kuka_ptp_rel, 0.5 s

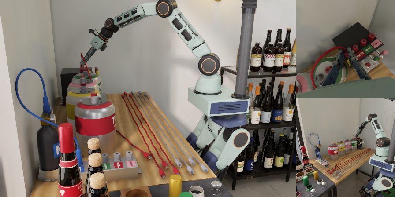R joints 29 35 -12 77 32 32 -36, 653 -411 268, 60 -24 -76, -38 -92 -1, 16. Torso joints 325. Base. Camera 671 1325 551, -22 -93 -29, -97 23 0

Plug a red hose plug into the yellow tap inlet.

PTP_REL {A1 -0.94, A2 4.75, A3 -1.32, A4 -2.97, A5 -1.77, A6 2.04, A7 2.21}
GRIP(0.0)
